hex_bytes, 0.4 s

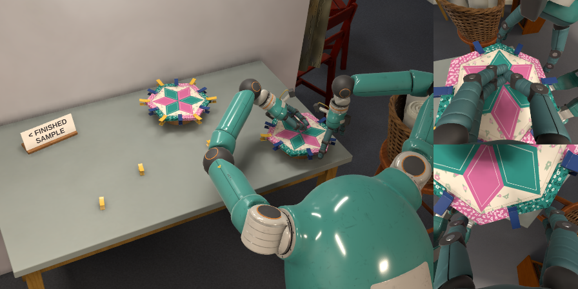R 447 1312 1490, 1 100 1, 54 -1 84, 126, tips 0 -75 145, 12 74 147, -12 74 147. L 354 1283 1537, 81 58 -4, 3 -12 -99, 0, tips 0 5 145, 12 -4 146, -12 -4 146. Base. Camera 2182, 3 67 74, 100 -5 0

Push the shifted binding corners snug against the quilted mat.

7868A36B881B7F073A26F8008B27FC8007567FC8007657FC7C2814807800800800FFF800800800800800800800800800800800800
